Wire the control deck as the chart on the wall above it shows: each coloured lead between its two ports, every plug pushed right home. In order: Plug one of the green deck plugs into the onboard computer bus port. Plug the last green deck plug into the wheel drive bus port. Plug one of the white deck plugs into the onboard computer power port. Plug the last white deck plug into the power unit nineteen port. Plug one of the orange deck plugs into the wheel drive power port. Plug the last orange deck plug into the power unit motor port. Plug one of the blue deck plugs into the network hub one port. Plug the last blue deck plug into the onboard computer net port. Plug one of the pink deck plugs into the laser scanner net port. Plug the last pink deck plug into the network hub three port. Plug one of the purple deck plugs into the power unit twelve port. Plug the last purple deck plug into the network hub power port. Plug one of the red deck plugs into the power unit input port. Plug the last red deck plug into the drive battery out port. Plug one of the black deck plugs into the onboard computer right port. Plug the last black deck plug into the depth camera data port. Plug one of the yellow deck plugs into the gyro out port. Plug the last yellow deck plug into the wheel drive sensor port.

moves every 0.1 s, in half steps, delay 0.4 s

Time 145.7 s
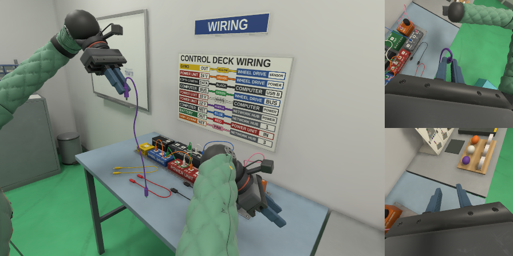C520 R557599350576563485481500402036e480574237 L451530392558576471454500411012e345499510

hold
hold
hold
hold
hold
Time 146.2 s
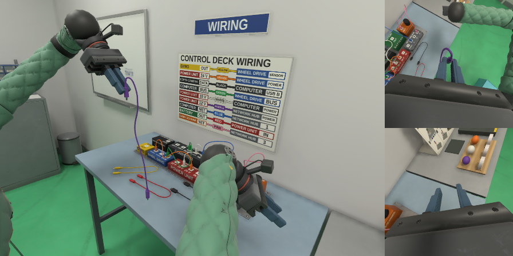C520 R557599350576563485481500402036e480574237 L451530392558576471454500411012e345499510

hold
hold
R498496500500500500540 L510500500
R498496500500500500540 L526502498
R498496500500500500540 L548504496
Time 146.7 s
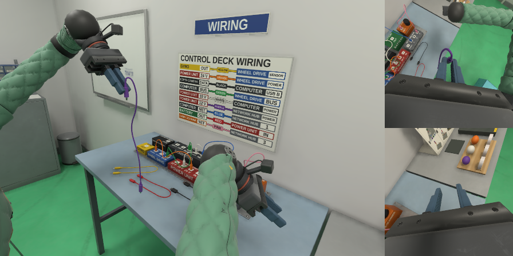C520 R557599350576563485481500402036e480574237 L451530392558576471454500411012e345499510

R498496500500500500540 L566506492e559510477
R498496500500500500540 L580508493500498498500e565510470
R496496501500500500526 L584508492e569514469
L586510492500498498500e571520466
R496494501 L584508492e570520464
